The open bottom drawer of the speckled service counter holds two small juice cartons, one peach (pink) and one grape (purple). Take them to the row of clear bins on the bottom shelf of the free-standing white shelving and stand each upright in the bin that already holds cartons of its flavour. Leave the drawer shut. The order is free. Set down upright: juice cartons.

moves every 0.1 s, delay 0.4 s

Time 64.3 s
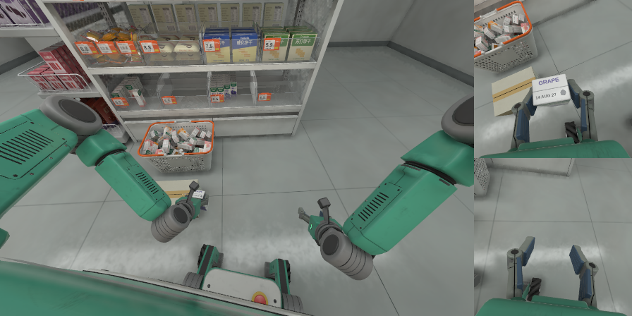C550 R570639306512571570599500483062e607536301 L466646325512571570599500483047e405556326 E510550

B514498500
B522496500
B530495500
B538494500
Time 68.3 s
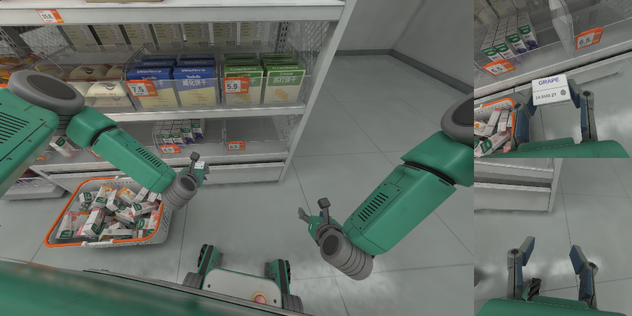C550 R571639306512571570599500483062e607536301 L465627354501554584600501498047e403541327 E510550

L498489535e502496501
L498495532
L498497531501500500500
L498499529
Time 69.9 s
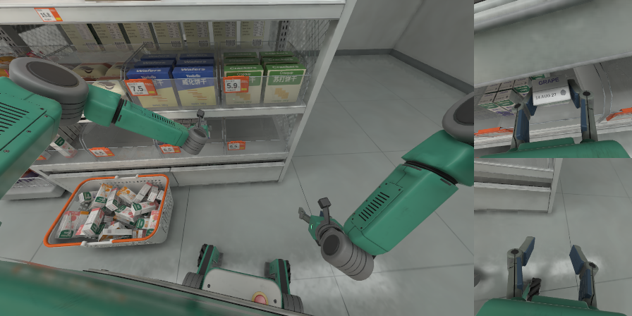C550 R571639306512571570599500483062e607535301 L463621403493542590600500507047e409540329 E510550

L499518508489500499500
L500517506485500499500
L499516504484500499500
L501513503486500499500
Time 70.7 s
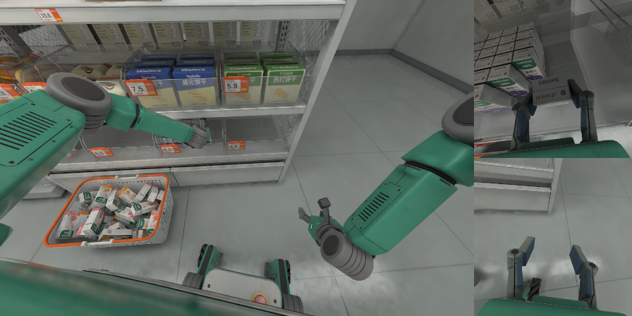C550 R571639306512571570598500483062e607536301 L462639412494564577600500507047e418546330 E510550

hold
hold
L500499499500500500527
hold
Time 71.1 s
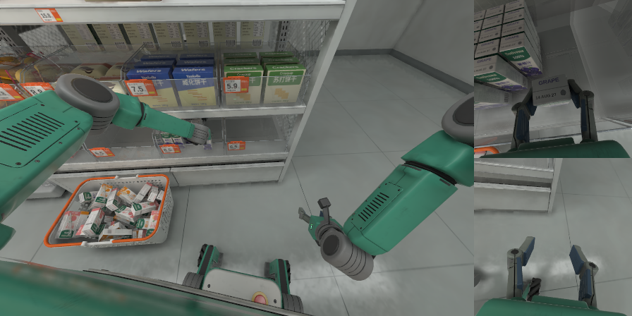C550 R571639306512571570599500483062e607536301 L462644413495570571600500507047e420548330 E510550

hold
hold
hold
hold
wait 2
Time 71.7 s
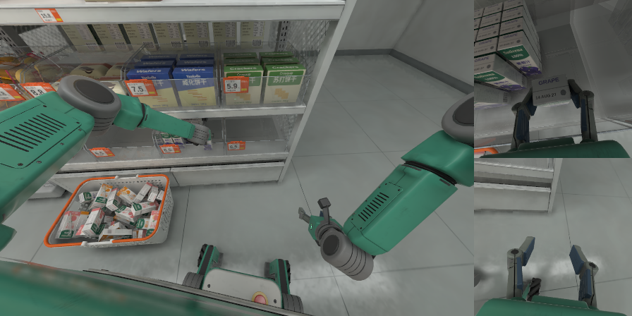C550 R571639306512571570599500483062e607536301 L462644413495571571600500507056e420548330 E510550

L500497498
L500489490
L501479481
L502474475e483479499
L502475472e482482498
L502479468
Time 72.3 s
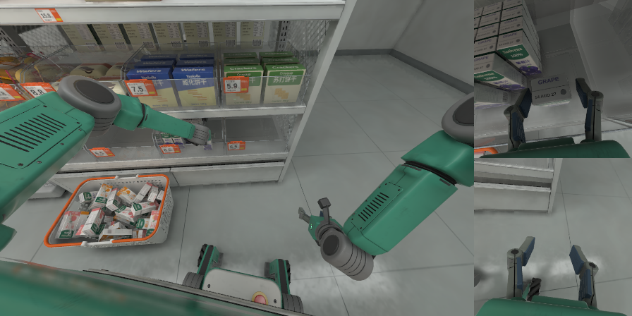C550 R571639306512571570599500483062e607536301 L462644412495571571600500507074e420548330 E510550

L503482463
L504486457
L503489451e486492496
L503491448e489496497
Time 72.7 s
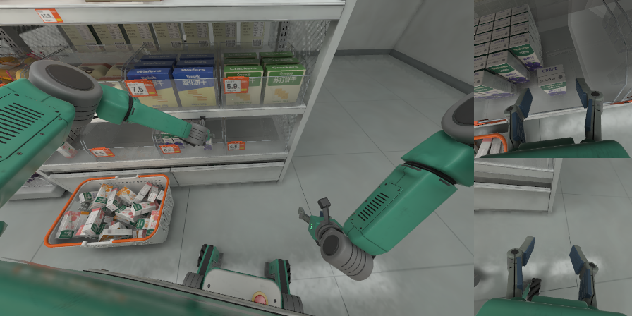C550 R571639306512571570599500483062e607536301 L462635402495570571600500507074e411538329 E510550

Re499499501 L504492451e492497498
L503494469e497500499
L501499487e500501500
Le503500501
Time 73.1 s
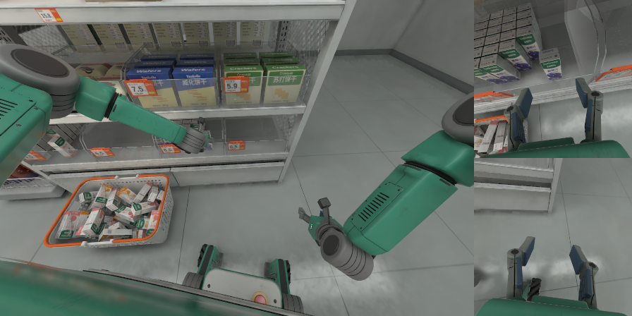C550 R571639306512571570599500483062e607536301 L464630386495570571600500507074e407534328 E510550

hold
hold
hold
hold
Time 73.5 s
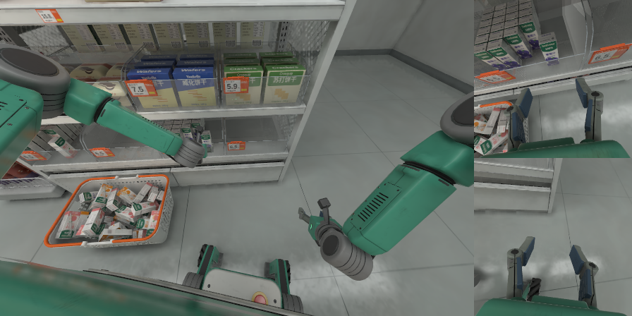C550 R571639306512571570598500483062e607536301 L465628373495570571600499507074e405533328 E510550

hold
L501498499
hold
hold
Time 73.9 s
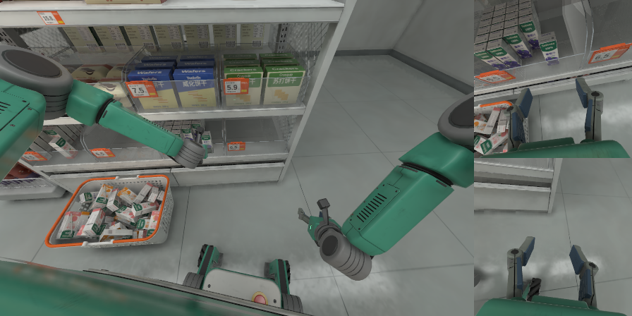C550 R571640306512571570599500483062e607537301 L465630373495570571600500507074e405534328 E510550

hold
hold
hold
hold
hold
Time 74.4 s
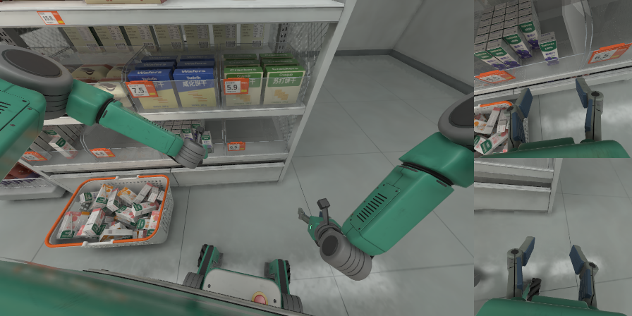C550 R571640306512571570599500483062e607537301 L465629373495571571600500507074e405534328 E510550

hold
hold
hold
hold
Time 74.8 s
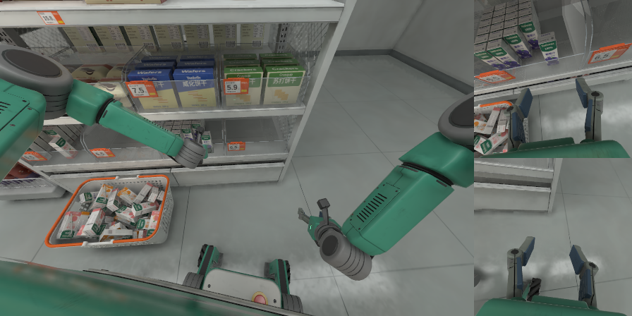C550 R571640306512571570599500483062e607537301 L465629373495570571600500507074e405534328 E510550

done
